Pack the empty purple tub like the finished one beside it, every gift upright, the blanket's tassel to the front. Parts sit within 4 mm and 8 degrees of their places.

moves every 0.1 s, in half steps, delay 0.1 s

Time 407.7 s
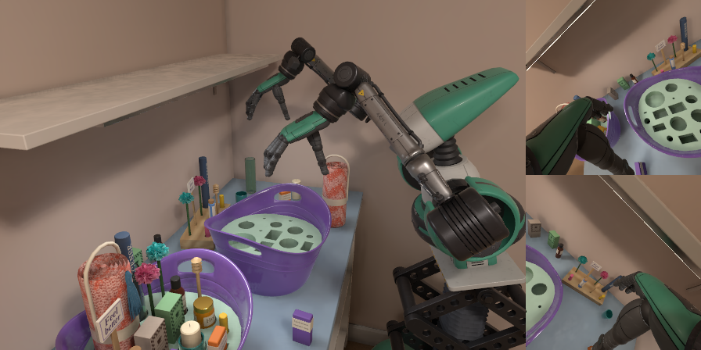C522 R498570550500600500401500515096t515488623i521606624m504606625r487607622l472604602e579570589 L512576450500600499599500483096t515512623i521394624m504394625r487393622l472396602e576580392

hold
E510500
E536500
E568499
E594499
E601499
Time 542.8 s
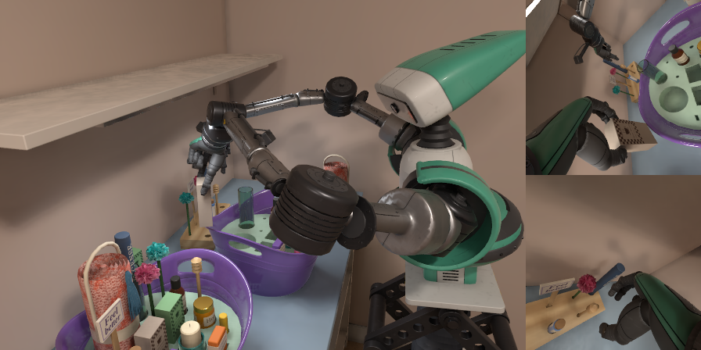C522 R456615561500600501449500586048t515515625i524578626m506578626r490540566l478539560e554557551 L461588466465594496512500401045t515485624i524425625m506424626r490458556l478458551e509559367

L600466537500540498500
L606476535500540498500
L602496535500538498500t502489498r500499500
L595522531500534500500e498502502
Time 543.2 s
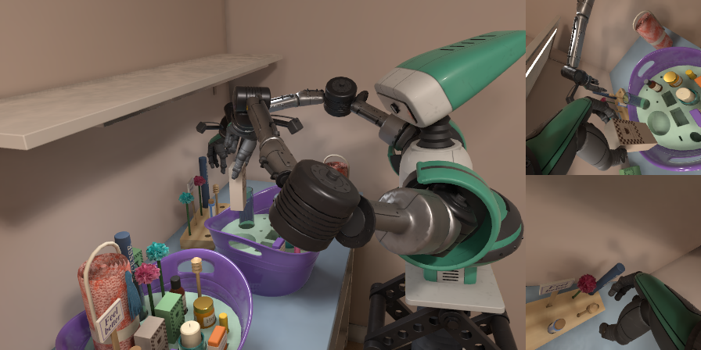C522 R456615561500600501448500586048t515515625i524578626m506578626r490540566l478539560e554557551 L481583473465594505484500401045t515485624i524425625m506424626r490458556l478458551e509557367

L571556524500532500500e494514500
L543588512500530498500e490534492
L518604505500524498500e488542491
L506608500500514498500
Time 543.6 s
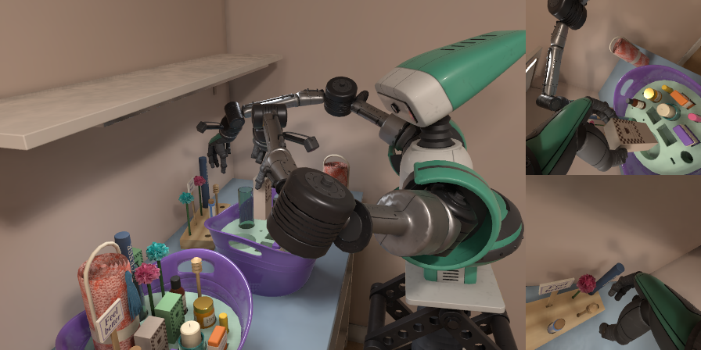C522 R456615561500600501448500586048t515515625i524578626m506578626r490540566l478539560e554557551 L494595477467594512463499407045t516485624i524425625m506425626r490457556l478458551e508560368

L500590500
L502566500
L502538500
hold
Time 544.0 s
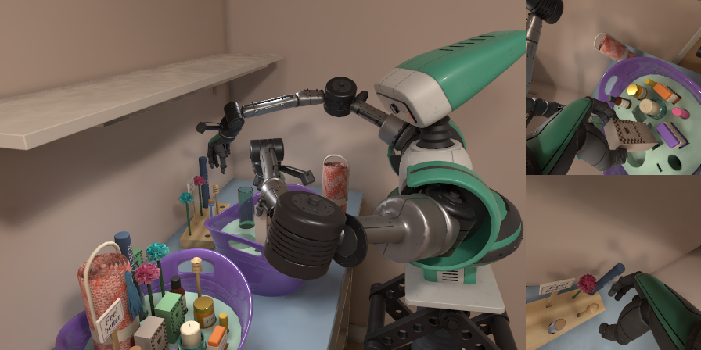C522 R456615560500600501448500586048t515515625i524578626m506578626r490540566l478539560e554557551 L494612478468594514459500409045t516485624i524425625m506425626r490457556l478458551e506568366

hold
L500498500
hold
L500500500
L500502500502502500500t500489499m500506498
L500506500502504500500
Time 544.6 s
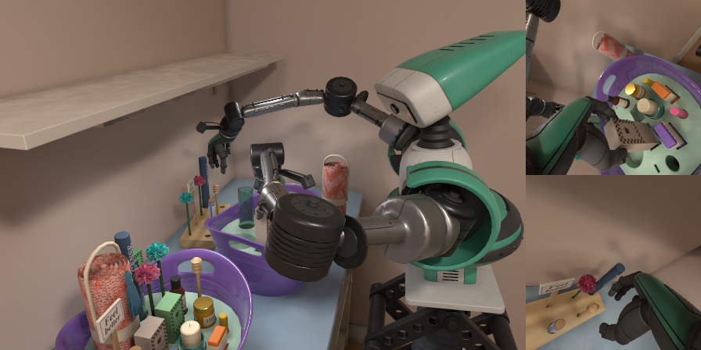C522 R456615561500600501449500586048t515515625i524578626m506578626r490540566l478539560e554557551 L494613478468594514459500409045t516485624i524425625m506425626r490457556l478458551e506568366

L500512500
L498518500
L500520500
L500524500
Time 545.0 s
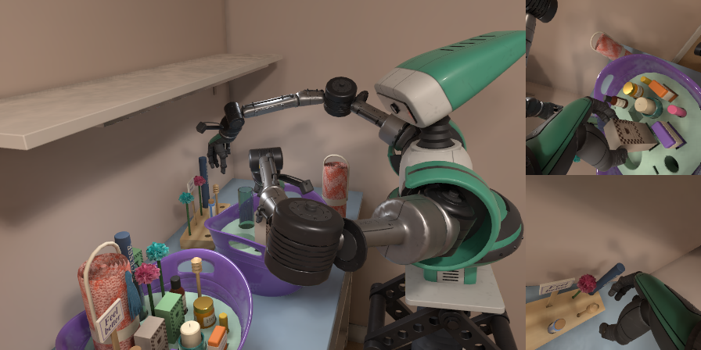C522 R456615561500600501448500586048t515515625i524578626m506578626r490540566l478539560e554557551 L494617478469594515458501409045t516485624i524425625m506425625r490457556l478458551e506570366

L502532500e498506502
L500540500e498508502
L502532500e498506502
L500522500
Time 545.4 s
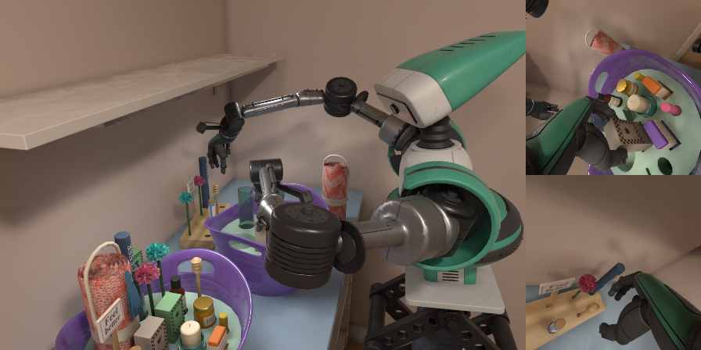C522 R456615561500600501448500586048t515515625i524578626m506578626r490540566l478539560e553557551 L494623478469594515458501409045t516485624i524425625m506425625r490457556l478458551e505572366

L502510500
hold
hold
hold
Lt500494500i500503500m500502500
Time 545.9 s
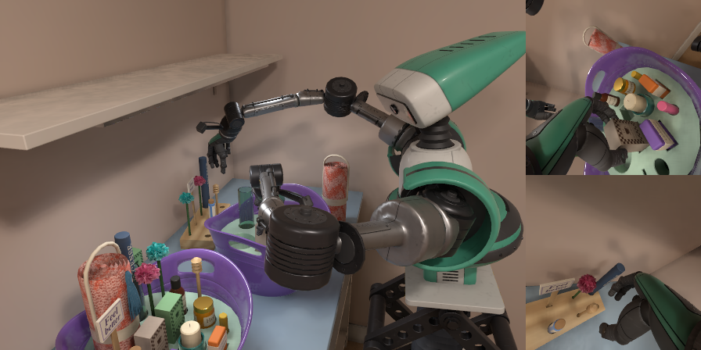C522 R456615561500600501448500586048t515515625i524578626m506578626r490540566l478539560e554557551 L494625478469594515458501409045t516485624i524425625m506425625r490457556l478458551e505572366

Lt499500500i500501500m500501500
Lt500501500i500499500m500499500
Lt500501500i500498500m500498500
Lt500501500i500497500m500497500
Lt500502500i500497500m500497500
Lt500506500i500492500m500492500r500501502l500501503
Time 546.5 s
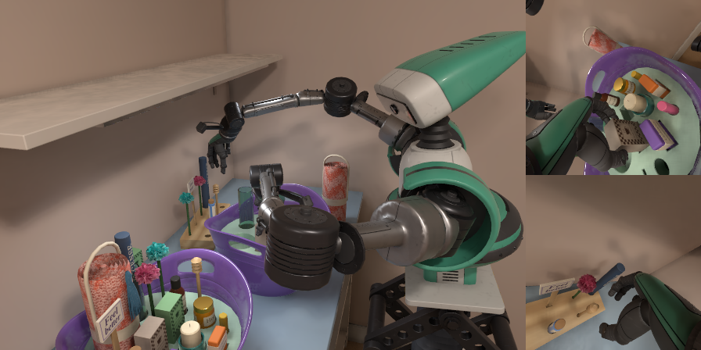C522 R456615561500600501448500586048t515515625i524578626m506578626r490540566l478539560e554557551 L494625478469594515458501409050t515488624i524423625m506423625r490457556l478458551e505572366

Lt500504500r500502506
Lt500502500r500501505l501502506
Lr500501503
L500488500r500500502l500500503
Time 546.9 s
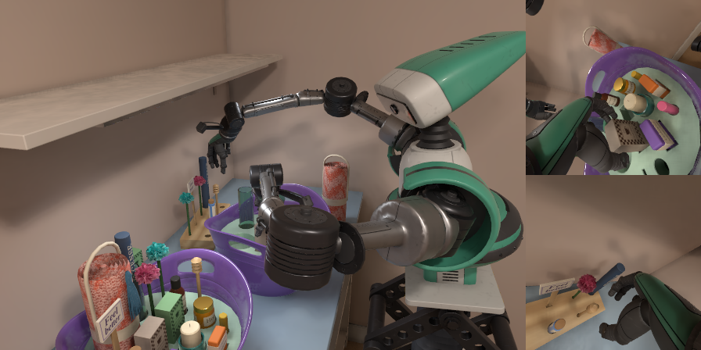C522 R456615561500600501448500586048t515515625i524578626m506578626r490540566l478539560e554557551 L494625478469594515458501409061t515492624i524416625m507415625r490459561l478460554e505572366

L500470500r500500502l500500502
L498458500t500494500i499505500m500505500r500501504l500501503
L494460502500498500500t500495500
L478472507502494498500t500495500i500505500m500505500
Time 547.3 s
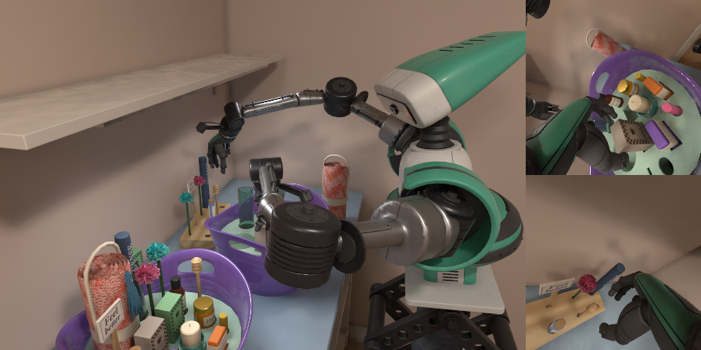C522 R456615561500600501448500586048t515515625i524578626m506578626r490540566l478539560e554557551 L494620478469594515458501409060t515491624i524416625m507416625r490459564l478461558e505571366

L457480514504488498500i500501500m500501500r500500501
L435488517508478496500t500494500i500503500m500503500r500499499l501499499e493494514
L421488520510470497500t499500500i500501500m500501500r500500501l501500500e493492516
L415488518512466497500t500495500i500504500m500504500r500500499l501500499e491492518
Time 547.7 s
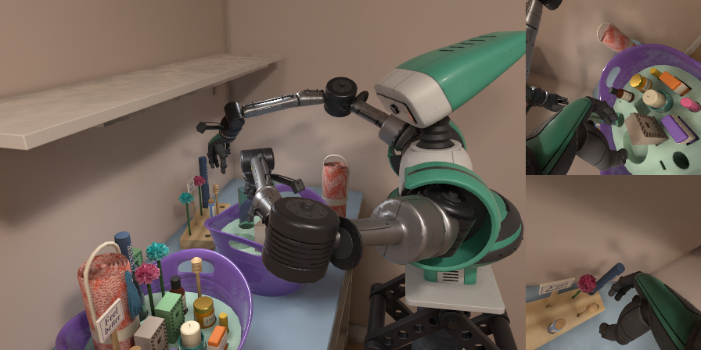C522 R456615561500600501448500586048t515515625i524578626m506578626r490540566l478539560e554557551 L486616480469594515465504406050t515485624i524421625m506420625r490460566l478461560e505570368

L417490516512464497500t500501500i500500499m500500499r500500501l500500501
L421490510512464495500i500499500m500500499
L426494504512464495500i500498500m500499500
L428496498512464497500
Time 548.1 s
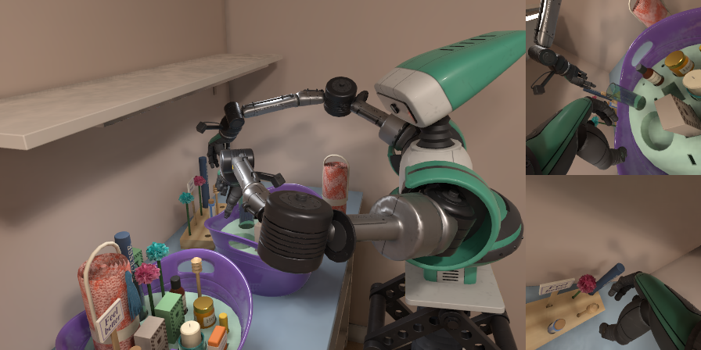C522 R456615561500600501449500586048t515515625i524578626m506578626r490540566l478539560e554557551 L469613484469594515490513401046t515484624i524422625m506422625r490460566l479461560e503569372

L430500494512462497500l500500499
L432502491512462497500e498494506
L434506489512464497500e498492506
L435508487512464497500
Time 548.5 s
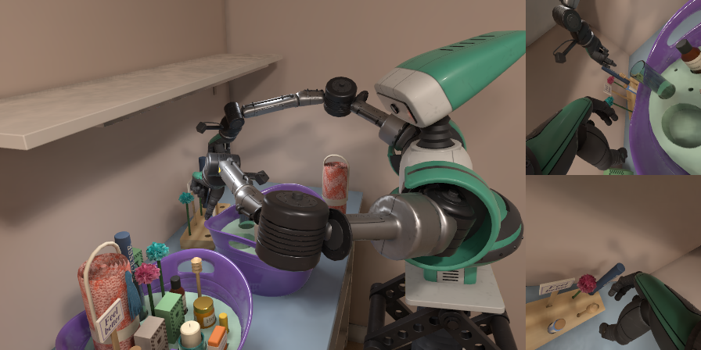C522 R456615560500600501448500586048t515515625i524578626m506578626r490540566l478539560e554557551 L455613483468594515516521403048t515484624i524421625m506422625r490460566l478461560e502569373

L437510487512464495500
L437514485512464495500
L437516487512464497500
L434520489512462497500
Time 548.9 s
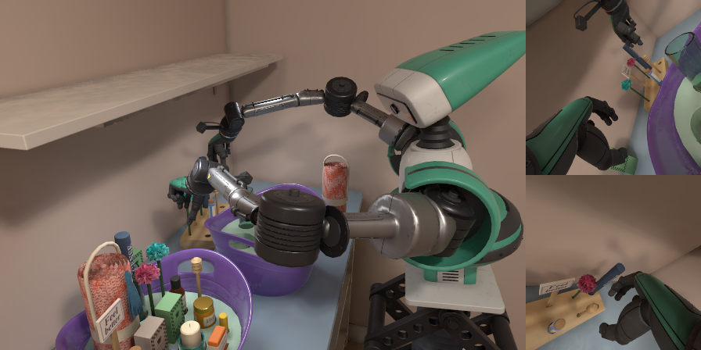C522 R456615561500600501448500586048t515515625i524578626m506578626r490540566l478539560e554557551 L440616480468594515543528414048t515484624i524421625m506422625r490460566l478461559e501570376

L434520493512462497500
L434522493512464495500
L432524495512464495500e486518535
L428530492512464497500e486520539
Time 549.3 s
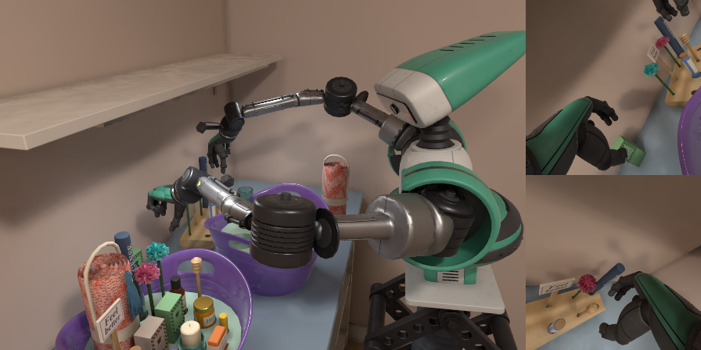C522 R456615561500600501449500586048t515515625i524578626m506578626r490540566l478539560e554557551 L428620479468594515562533429048t515484624i524421625m506422625r490460566l478461559e499573379

L426534494512462497500e486524547
L426540496512464497500e485530553
L426544498510466497500
L440548499508472498500
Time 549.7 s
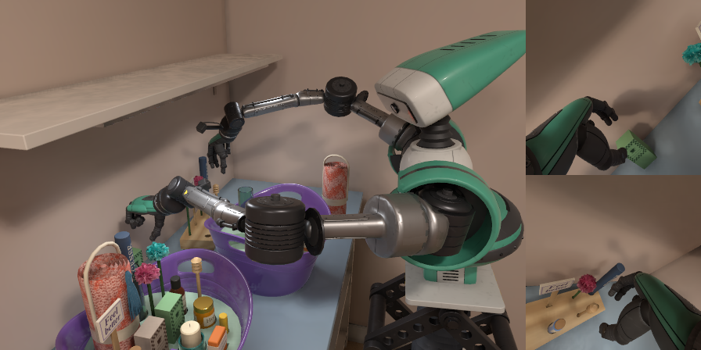C522 R456615561500600501449499586048t515515625i524578626m506578626r490540566l478539560e554557551 L411628477468593515581535453048t515484624i524421625m506422625r490460566l478461559e496580392

L460544500506482498500
L480530501504492500500
L494514500
L500502500500498502500
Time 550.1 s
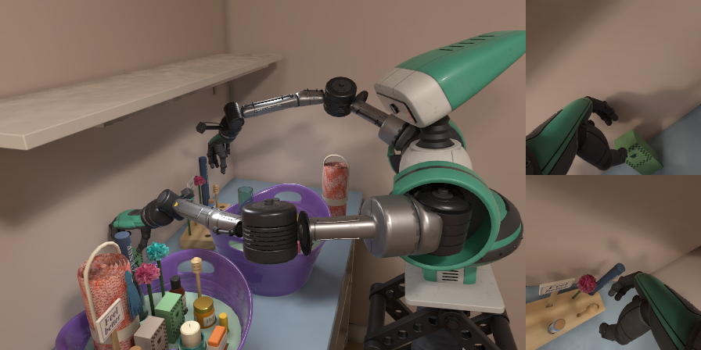C522 R456615561500600501448500586048t515515625i524578626m506578626r490540566l478539560e554557551 L404635477468594514586535463048t515484624i524421625m506422625r490460566l478461559e495584397

hold
hold
L500512500
L500526498
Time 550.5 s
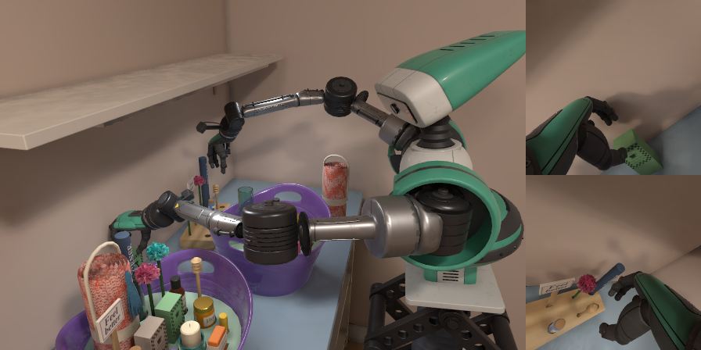C522 R456615561500600501448500586048t515515625i524578626m506578626r490540566l478539560e554557551 L404636477467593514586536464048t515484624i524421625m506422625r490460566l478461559e495585397

L500538498
L500542498t500497500i500503500m500503500
L502538500t500495500i500505500m500505500
L500526500t500495500i500505500m500505500
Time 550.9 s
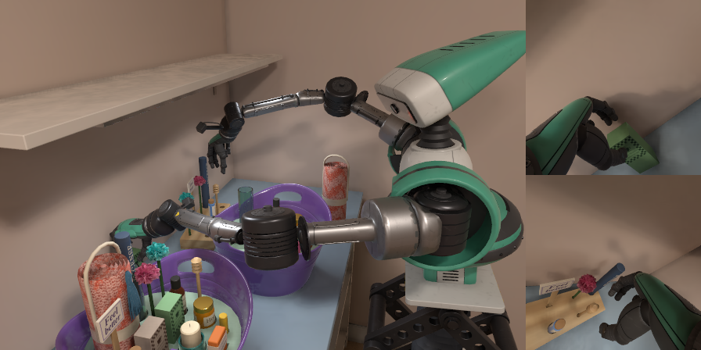C522 R456615561500600501448500586048t515515625i524578626m506578626r490540566l478539560e554557551 L404643477467593514586536464047t515484624i524422625m506422625r490460566l478461559e495588398

L500512500t500495500i500505500m500505500
L500504500t500496500i500505500m500505500
Lt500496500i500505500m500505500
Lt500496500i500505500m500505500
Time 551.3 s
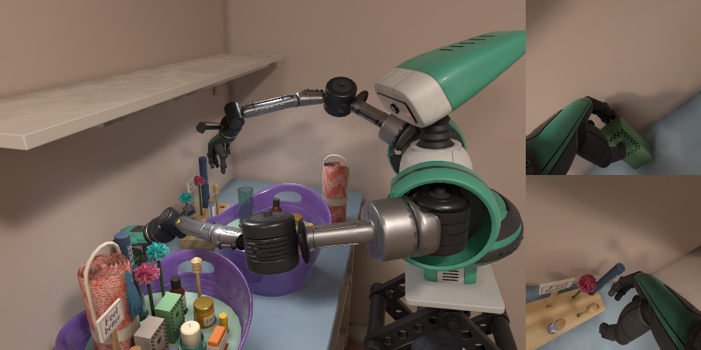C522 R456615561500600501448500586048t515515625i524578626m506578626r490540566l478539560e554557551 L403646477467593514586536464035t515478625i524428625m506429625r490460566l478461559e495590399

Lt500501500i500505500m500500499
Lt500496499i500501499m500502499
Lt500491498i499502499m500503499r500500498l501500498
L500498500t501487497i499502499m500505499r500500497
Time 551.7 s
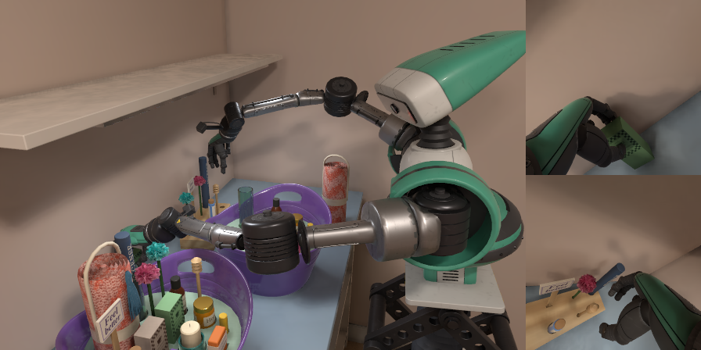C522 R456615561500600501448500586048t515515625i524578626m506578626r490540566l478539560e554557551 L403646477467593514586536464032t515478625i524431625m506431625r490460566l478461559e495590399

L500488500t501489498i499504500l501499497e498486502
L500478500i500505499r500500497
L502472500m499505498r500500497l501500498
L502478498l500500498
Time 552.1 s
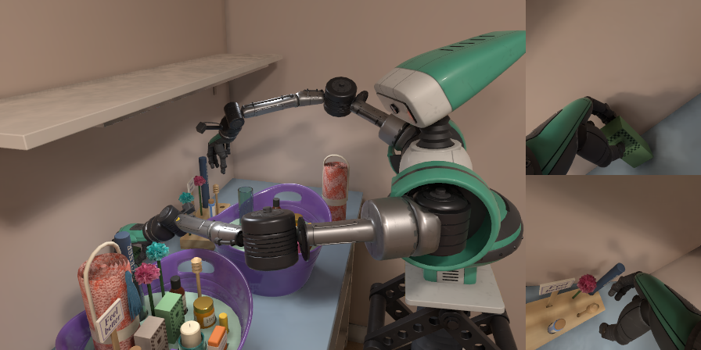C522 R456615561500600501448500586048t515515625i524578626m506578626r490540566l478539560e554557551 L403644477467593514586536464030t515476624i523431625m507431625r490460563l479460556e495588399

L500484500r500500497l500500498
L500494500
Lm500504499r500499497l500499498
hold
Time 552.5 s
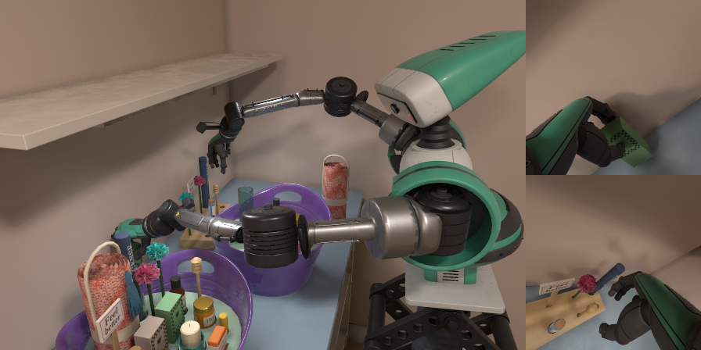C522 R456615561500600501448500586048t515515625i524578626m506578626r490540566l478539560e554557551 L403641477467593514586536464030t515477624i524432625m506432625r490460559l479460554e495587398

hold
L508478502r500499498l500499498
L518456505
L537432512500500498500
L555422517
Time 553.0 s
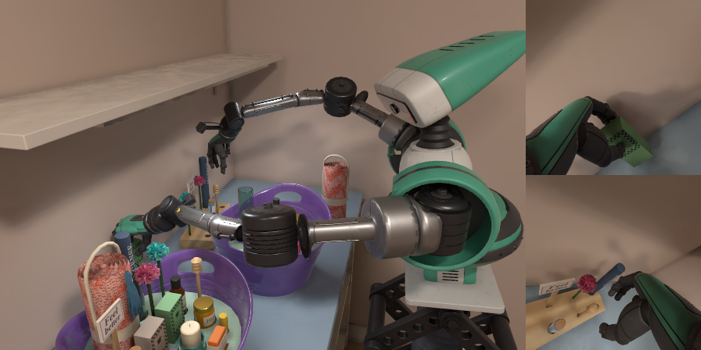C522 R456615561500600501448500586048t515515625i524578626m506578626r490540566l478539560e554557551 L405637478467593514586536464030t515476624i524432625m506432625r490458557l478459551e495585397

L573418524r499499499e506452470
L581420524498502498500
L585426524
L587428526
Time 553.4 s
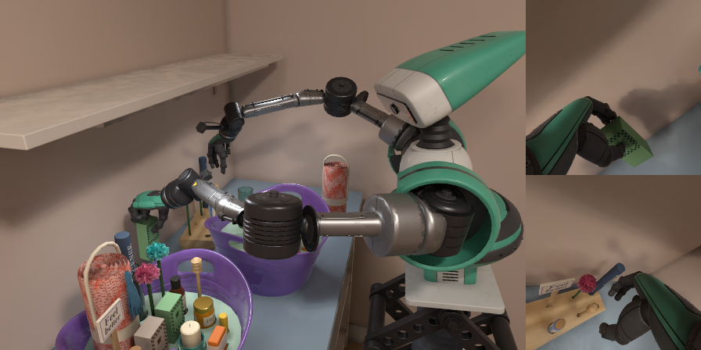C522 R456615561500600501448500586048t515515625i524578626m506578626r490540566l478539560e553557551 L418622482467594514586535463030t515476624i524432625m506432625r490458556l478458551e496576391

L591432523500502498500
L595434523500502496500e511458487
L597438519498502496500
L599444517
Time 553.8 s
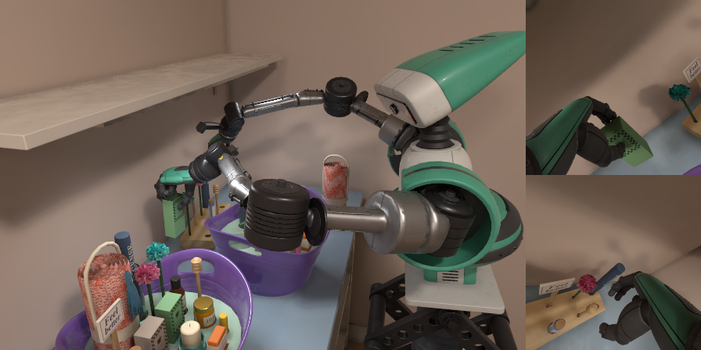C522 R456615561500600501448500586048t515515625i524578626m506578626r490540566l478539560e554557551 L436608486468594514586535462030t515476624i524432625m506432625r489458556l478458551e498569387

L603452513498502496500
L608458511e510468497
L610464510498502496500e510466501
L614472510e508472506
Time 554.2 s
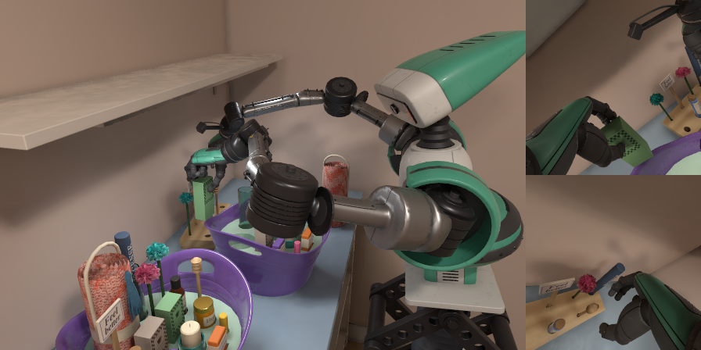C522 R456615561500600501449500586048t515515625i524578626m506578626r490540566l478539560e554557551 L457598489470594514586533461030t515476624i524432625m506432625r489458556l478458551e500563386

L616480510e507470510
L616492510498502498500
L614494512
L611504514498502496500
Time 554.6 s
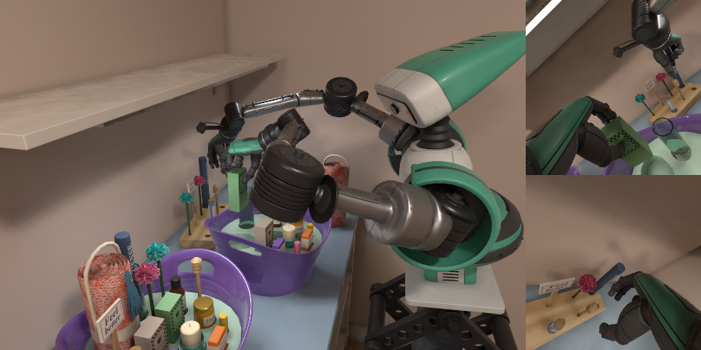C522 R456615561500600501448500586048t515515625i524578626m506578626r490540566l478539560e554557551 L480594490471595514586532460030t515476624i524432625m506432625r489458556l478458551e501557388

L593512513e504480542
L572518512
L542530506
L518542503
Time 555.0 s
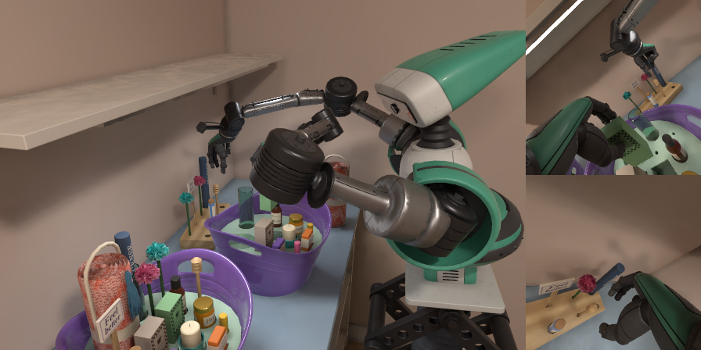C522 R456615561500600501448500586048t515515625i524578626m506578626r490540566l478539560e554557551 L499596493472595513586531459030t515476624i524432625m506432625r489458556l478458551e502553395

L502562500
L500576500e489524511
L500570500
L502550500
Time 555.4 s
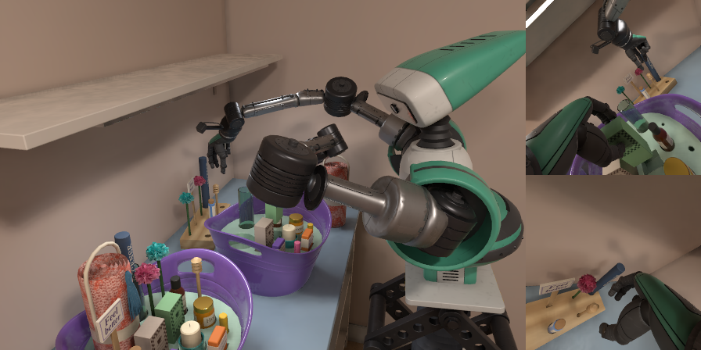C522 R456615560500600501448500586048t515515625i524578626m506578626r490540566l478539560e554557551 L501608493472595513586530459030t515476624i524432625m506432625r489458556l478458551e500557398

L502526500
hold
L500500498
hold
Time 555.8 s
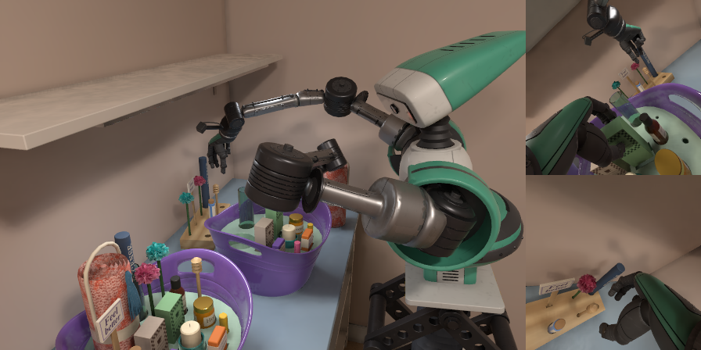C522 R456615561500600501448500586048t515515625i524578626m506578626r490540566l478539560e554557551 L501615493472595513586531459030t515476624i524432625m506432625r489458556l478458551e499560400

hold
L500502502500500502500
L500506504498498502500
L500514504498498502500
